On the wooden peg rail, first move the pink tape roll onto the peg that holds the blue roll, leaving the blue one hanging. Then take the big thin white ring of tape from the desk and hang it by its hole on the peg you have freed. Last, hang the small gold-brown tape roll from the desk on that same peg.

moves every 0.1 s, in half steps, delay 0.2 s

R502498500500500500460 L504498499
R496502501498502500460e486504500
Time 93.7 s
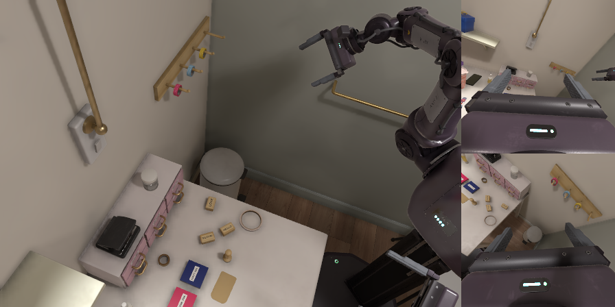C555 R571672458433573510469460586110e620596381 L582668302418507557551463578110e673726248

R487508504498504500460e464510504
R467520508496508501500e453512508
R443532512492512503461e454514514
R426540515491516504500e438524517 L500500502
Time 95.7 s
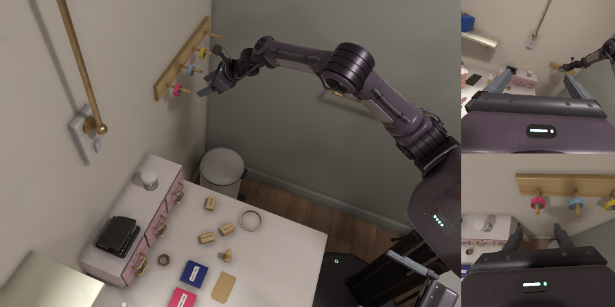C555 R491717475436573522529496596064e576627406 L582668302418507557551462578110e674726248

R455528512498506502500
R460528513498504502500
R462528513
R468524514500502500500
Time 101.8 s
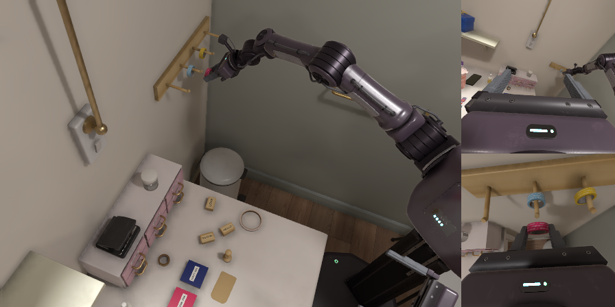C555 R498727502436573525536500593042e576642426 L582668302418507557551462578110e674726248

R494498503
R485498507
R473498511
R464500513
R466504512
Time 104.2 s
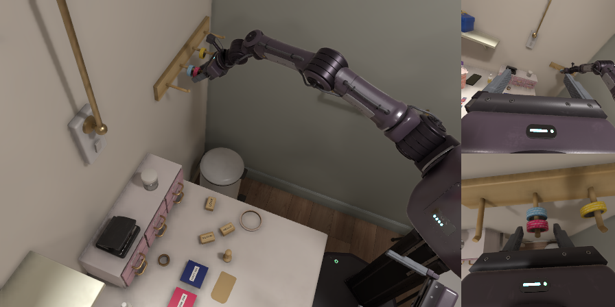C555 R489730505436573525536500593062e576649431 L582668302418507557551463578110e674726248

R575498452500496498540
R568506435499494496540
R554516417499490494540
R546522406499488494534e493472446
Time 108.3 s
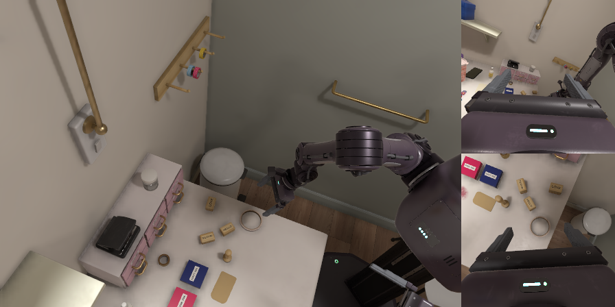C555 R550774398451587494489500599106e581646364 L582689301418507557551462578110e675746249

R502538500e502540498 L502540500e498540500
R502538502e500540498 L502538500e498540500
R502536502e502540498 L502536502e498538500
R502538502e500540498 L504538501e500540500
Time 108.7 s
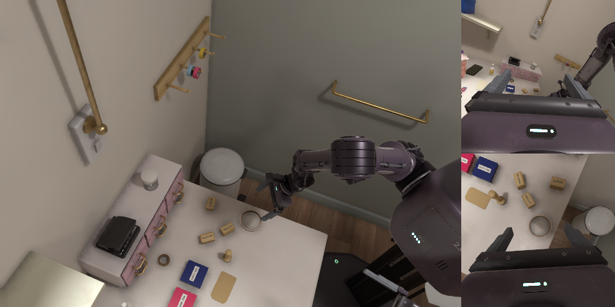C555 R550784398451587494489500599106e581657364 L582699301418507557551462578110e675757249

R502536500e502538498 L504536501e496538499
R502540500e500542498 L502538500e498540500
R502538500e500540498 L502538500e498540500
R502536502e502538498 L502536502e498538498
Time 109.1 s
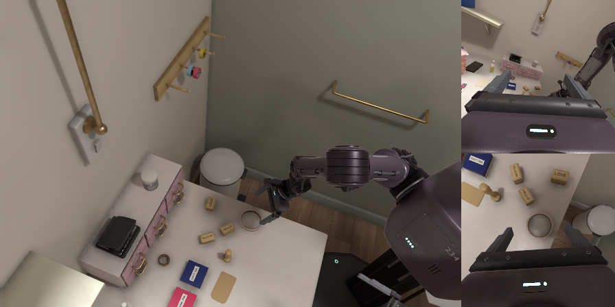C555 R550791398451587494489500599106e581663364 L582707302418507557551462578110e675763249

R502536502e502540498 L502538502e498540500
R502538502e502540498 L502538502e500540500
R502538500e500540498 L502538500e500540500
R500534500e502538498 L502534500e496536499
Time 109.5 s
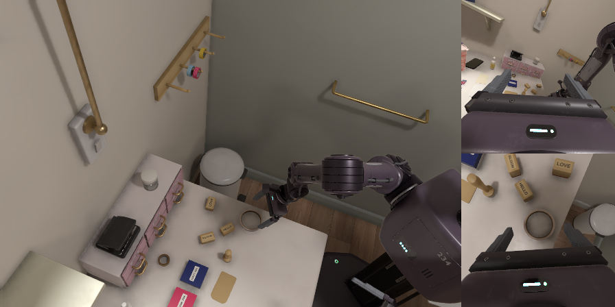C555 R550800398451587494489500599106e581672364 L582716302418507557551462578110e675772249

R500526502e508530497 L504526499e489532494
R502516502e510520498 L504516501e489522494
hold
hold
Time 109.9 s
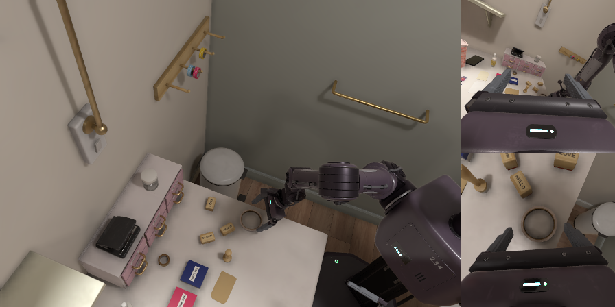C555 R550808398451587494489500599106e582681364 L582723301418507557551462578110e673781248

hold
hold
hold
R496508499e496514489
R487516498e492526479 L502500500
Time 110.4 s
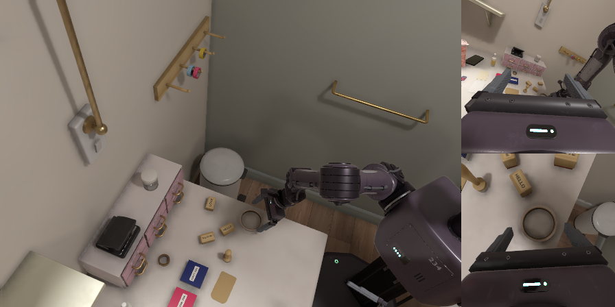C555 R550808398451587494489500599106e582681364 L582723302418507557551462578110e673781248

R482522499e489540472
R482526499500502500500e490544465
R487524498e491542471
R494518499e494532479
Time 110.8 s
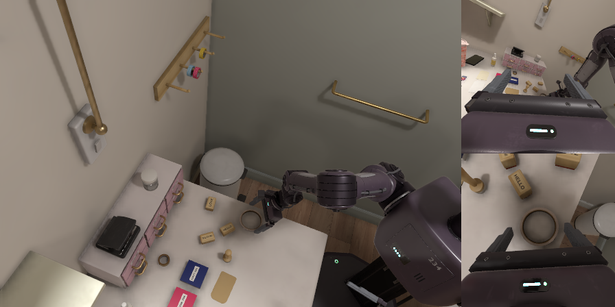C555 R547811398451587494489500599106e581686361 L582723301418507557551462578110e673781248

R500510500e498518488
Re499508496
hold
hold
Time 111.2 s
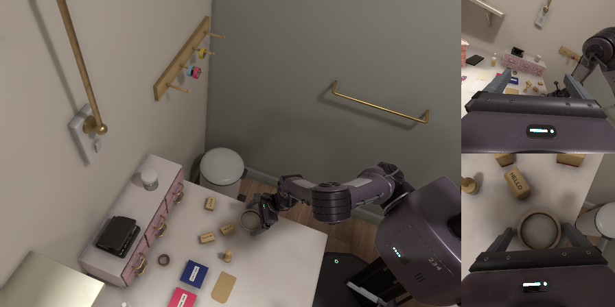C555 R545815398451587495490500599106e579692356 L582723301418507557551462578110e673781248

hold
hold
R500500502
R498500502
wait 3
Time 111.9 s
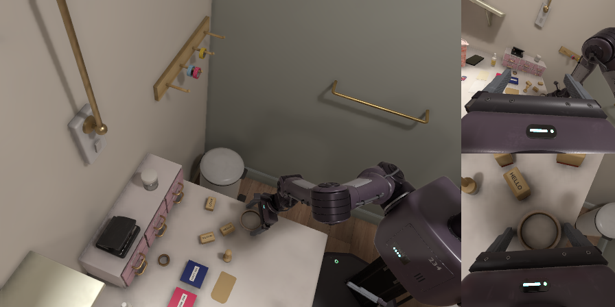C555 R545815398451587495490500599106e579693356 L582723301418507557551462578110e674781248

R502500502500500500497
R502500500500500500496
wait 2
R502498502500500500497
hold
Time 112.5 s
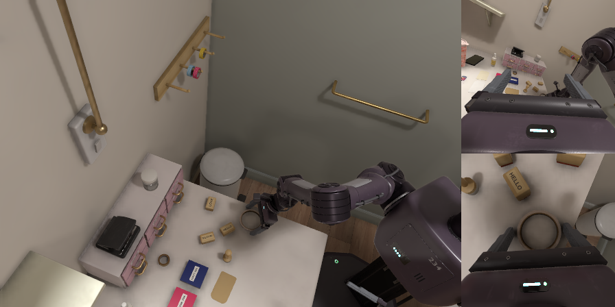C555 R545815398451587495490500599102e579693356 L582723301418507557551462578110e674781248

R502498502500500500497
hold
R502500500500500500497
hold
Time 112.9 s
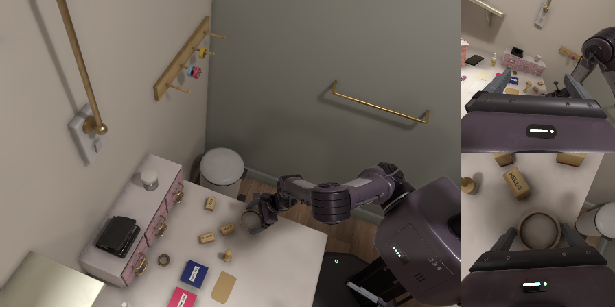C555 R545815398451587495490500599096e579693356 L582723301418507557551462578110e674781248

R500498502500500500497
R500498502
R502498500498500500497
hold
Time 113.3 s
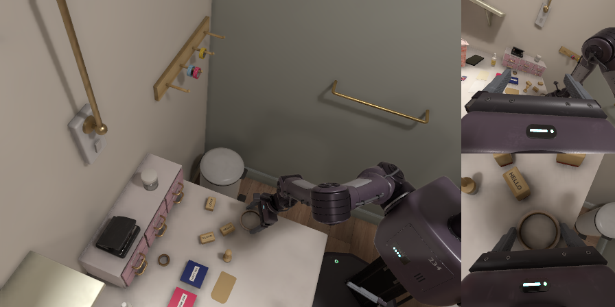C555 R545815398451587495490500599091e579693356 L582723301418507557551462578110e674781248

R502492502500500502500
R500480502
R499460504501500506497
R494438511502502510496
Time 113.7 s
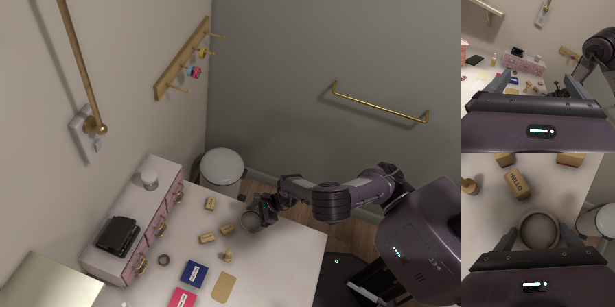C555 R545814398451587495490500599089e579692356 L582723301418507557551462578110e674781248

R482430525503504518509
R468432546503506528497
R458438560504506534496
R455442565504508536509e481490544
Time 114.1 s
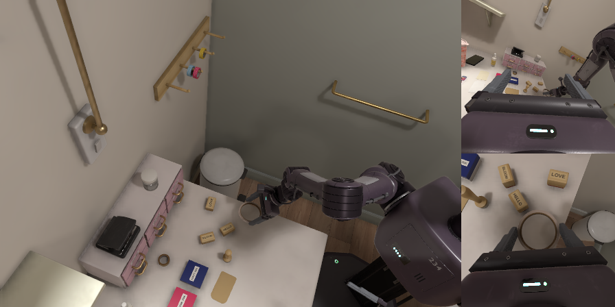C555 R542801402442581498492497600086e584685356 L582723301418507557551462578110e674781248

R453442565504508536500
R455440565504508536500
R457438565506508535500
R459438564507508537500
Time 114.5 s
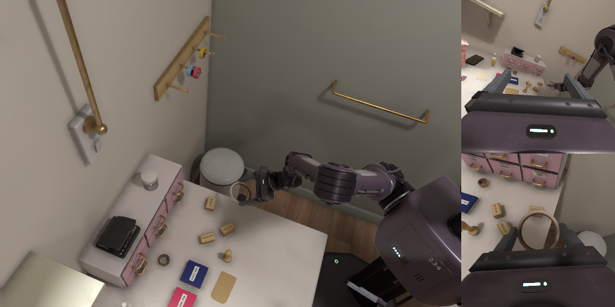C555 R531788416422563504499493600087e580683365 L582723302418507557551462578110e674781248

R458440562505508538500
R459440564504508536500e478514547
R459438564504508536500e482512546
R461438564504508536500e483514544
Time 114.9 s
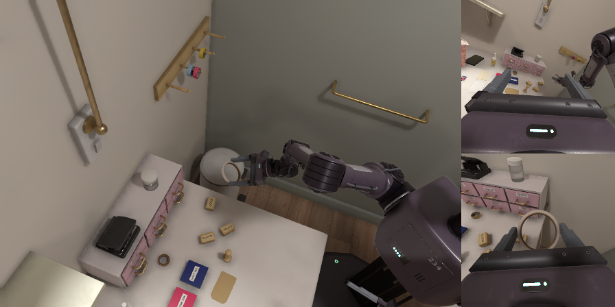C555 R521775430409539511508489599087e575685374 L582723301418507557551462578110e674781248

R462438564507508537500e486510545
R464436563507508537500e491502554
R464438563504508536500e499494563
R464436563504508536500
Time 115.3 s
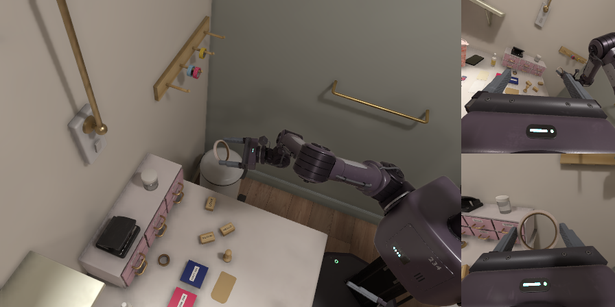C555 R511760446402509519518488598087e571689386 L582723302418507557551462578110e674781248

R464436561506508535500
R466438561506508535500
R466436561504508536500
R464436561504508536500
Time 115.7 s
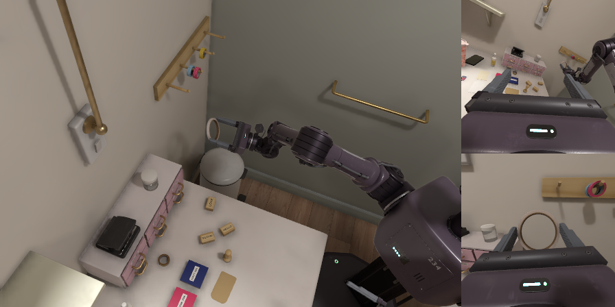C555 R503748458404485524525490596087e572688397 L582723302418507557551462578110e673781248

R463436555504508534500
R459436546504508532500
R463444531503506526500
R472462515503504516500
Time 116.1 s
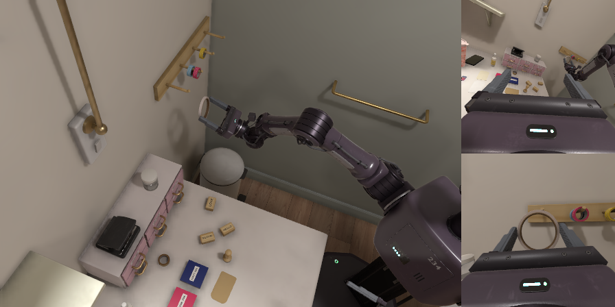C555 R495735472413460528533494594087e575688413 L582723302418507557551463578110e673781248

R485478505
R496488501500500502500
hold
hold
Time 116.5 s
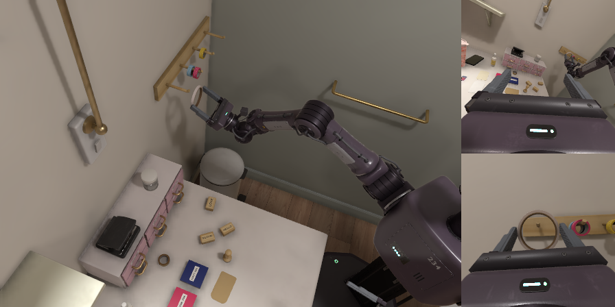C555 R489728475418451530536496593087e578689422 L582723302418507557551462578110e674781248

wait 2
R504498497
R505498495
hold
R504496497
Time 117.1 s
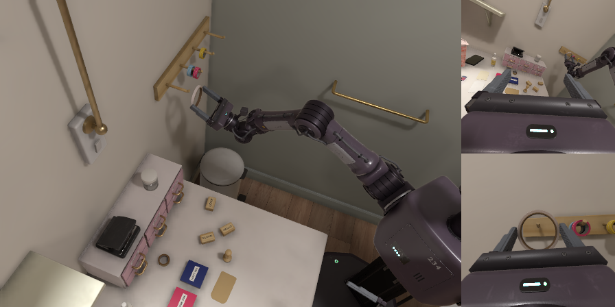C555 R489728475418451530536496593087e578689422 L582723302418507557551462578110e674781248

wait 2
R494498503
R481498507
R466500514
R453502519
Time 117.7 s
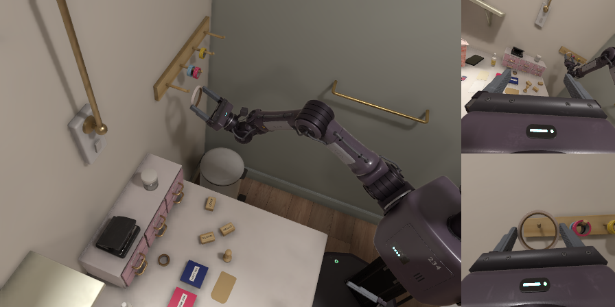C555 R488728475418451529536496593087e578689422 L582723302418507557551462578110e673781248

R447500520
R449500519
R462506515
R475510510
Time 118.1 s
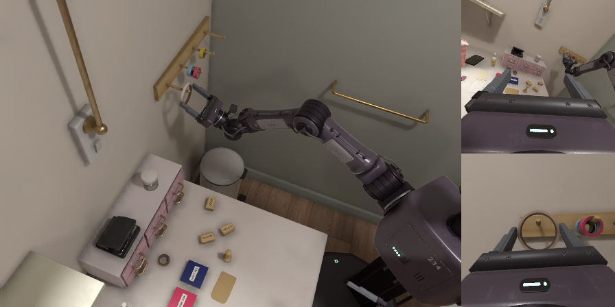C555 R478729479418450529536496593087e578696428 L582723302418507557551462578110e673781248

R489514504
R496514501
R502508500
hold
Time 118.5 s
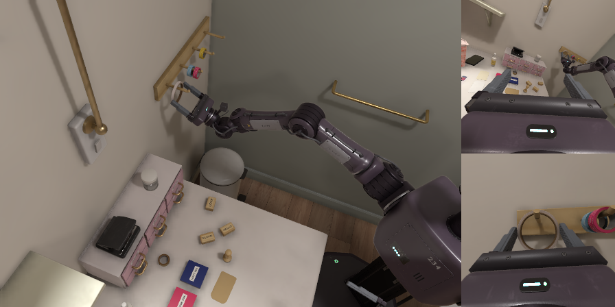C555 R471731482418451529536496593087e577703431 L582723302418507557551462578110e674781248

hold
R504500499500500500521
hold
hold
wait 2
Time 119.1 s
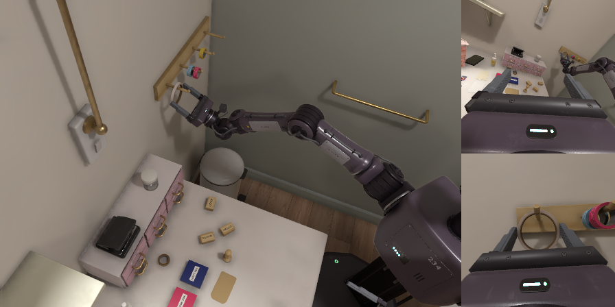C555 R471732482418450529536496593087e576704432 L582723302418507557551462578110e674781248

hold
hold
hold
R509494496
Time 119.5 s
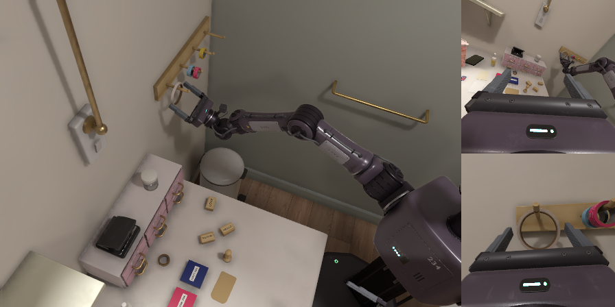C555 R471733482418451530536496593108e576704432 L582723302418507557551462578110e674781248

R521496492
R538500485
R559500477
R571502467500500500497
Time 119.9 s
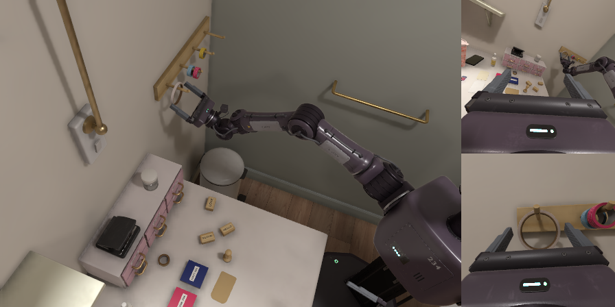C555 R473733481418451530536496593108e577701430 L582723302418507557551462578110e674781248

R576504460500498498500
R558514447500494490500
R528530426502490479500
R502542410503488473500
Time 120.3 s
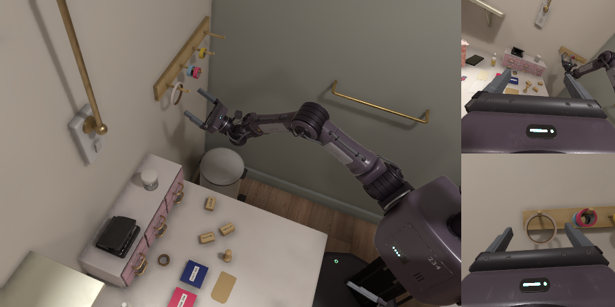C555 R486734475417452529535496593108e576694423 L582723302418507557551462578110e674781248

R491546404501486469497
R487546405500486467500
R488544407502486467497
R488544407502484467500
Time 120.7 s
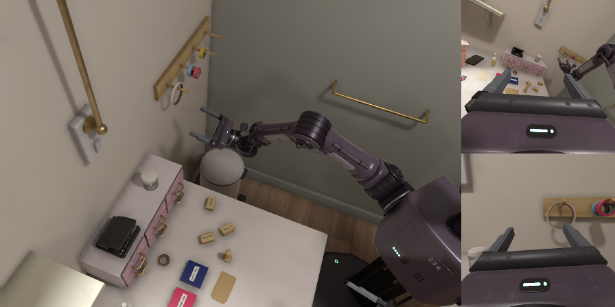C555 R488743457407469521526489596102e574688410 L582723302418507557551462578110e673781248

R488546407500484467497e511476482
R490546406500486467500e515474491
R490546406500486467497e515476491
R490544406502484467500e514480489
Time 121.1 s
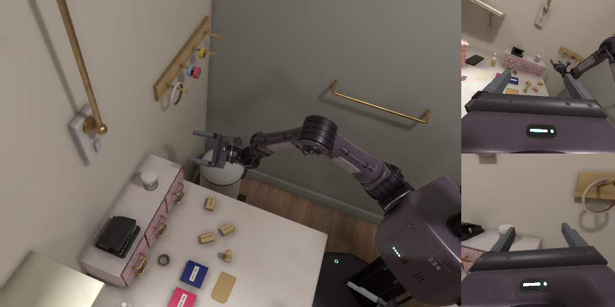C555 R484753436401493511512484598096e575683403 L582723302418507557551462578110e673781248

R492544406502484467497e511484482
R493546406500486467500e503490451
R492544406500486467497e497502413
R492546406502486467500e495514393
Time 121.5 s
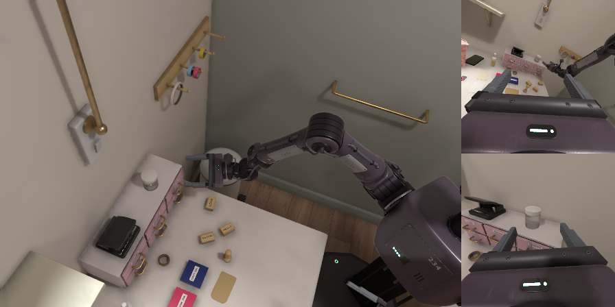C555 R481765413402520498494482598090e578677396 L582723302418507557551462578110e673781248

R493546406502486467497e497524391
R496544407500486467500e502534394
R496544409500486467497e503546402
R494544408500484467500e505554412
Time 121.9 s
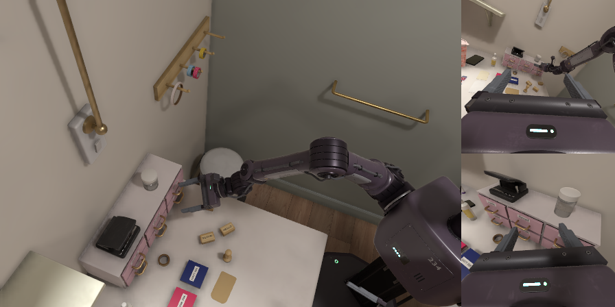C555 R479774395409541489481484597084e578680378 L582723301418507557551462578110e674781248

R494544408500484467497e503562422
R493552412502486467500e497572438
R489560417503486469497e489578459
R486568433501488471500e478586481
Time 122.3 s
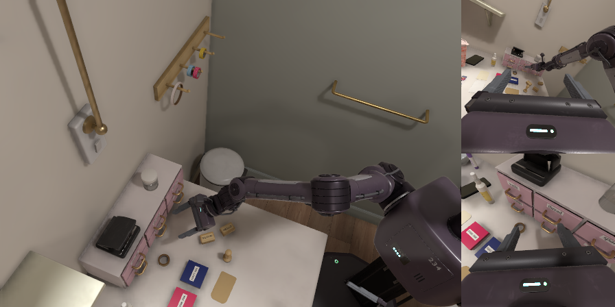C555 R477786372427565479466491594078e579695356 L582723301418507557551462578110e674781248

R480572457500490478497e470590503
R481564475499492484500e474584513
R487542486498494490497e482564513
R495520495499498496500e491538508
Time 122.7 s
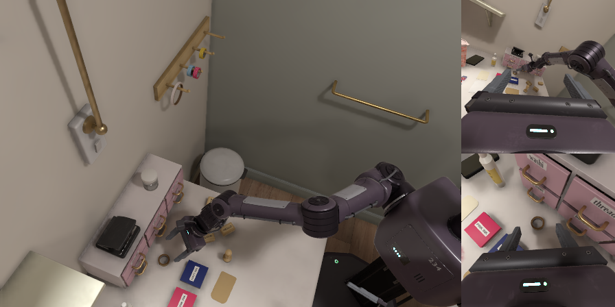C555 R473800360441577475458497590072e575708353 L582723301418507557551462578110e674781248

R502504498500500498497
hold
R500496500500500502497
hold
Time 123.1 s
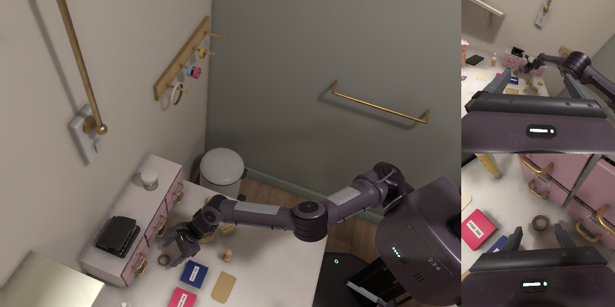C555 R471806357447580473455500589066e573717355 L582723301418507557551462578110e673781248

R502498502500500500497
hold
R498502498500500500497
R491510495
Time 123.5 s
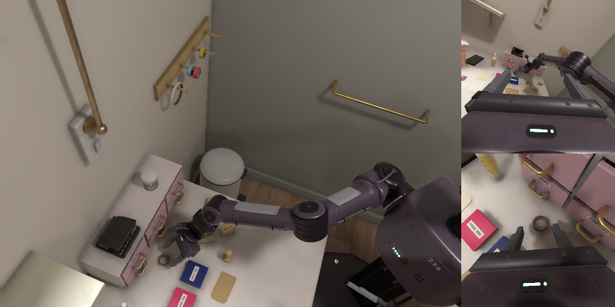C555 R471806358446580473455500589060e573717355 L582723301418507557551462578110e673781248

R485520495
R477528494
R479530494
R487524496e493538517
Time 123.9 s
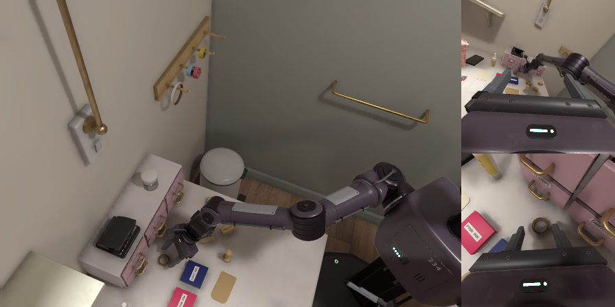C555 R469809357446580473455500589057e571720357 L582723301418507557551462578110e673781248

R495514497e497530509
Re497516507
hold
hold
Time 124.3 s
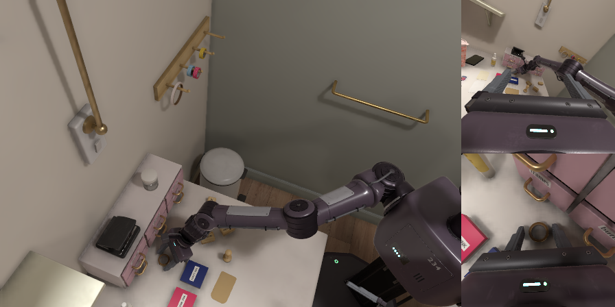C555 R465815356446580473455500589057e570727360 L582723302418507557551462578110e674781248

hold
hold
hold
R502498502
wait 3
R504498501500498500497
R504498501500498500496
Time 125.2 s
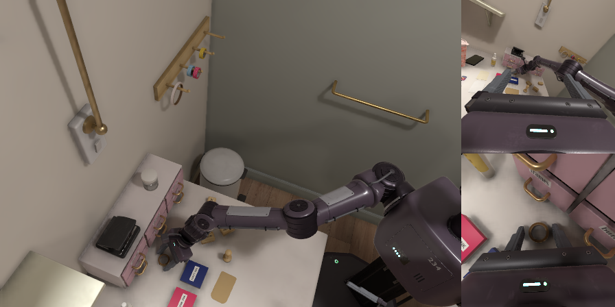C555 R465815356446580473455500589057e569727361 L582723301418507557551462578110e674781248

hold
hold
R502496500500500500497
hold
